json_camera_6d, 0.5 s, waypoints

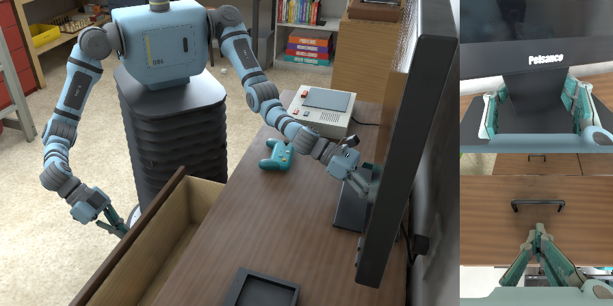R -271 216 1040, 72 68 15, 36 -54 76, 0. L 388 86 991, 81 51 -30, -56 49 -67, 82. Camera 939, -1 -82 -58
{"right": {"position": [-0.271, 0.216, 1.040], "rotation": [-0.598, 0.491, 0.634, 0.360, -0.542, 0.759], "gripper": 0.000}, "left": {"position": [0.388, 0.086, 0.991], "rotation": [0.200, -0.708, -0.678, -0.557, 0.487, -0.673], "gripper": 0.082}}

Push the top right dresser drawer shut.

{"right": {"position": [-0.176, 0.235, 1.008], "rotation": [-0.591, 0.500, 0.633, 0.360, -0.538, 0.762], "gripper": 0.000}, "left": {"position": [0.389, 0.086, 0.991], "rotation": [0.200, -0.706, -0.679, -0.559, 0.487, -0.671], "gripper": 0.072}}
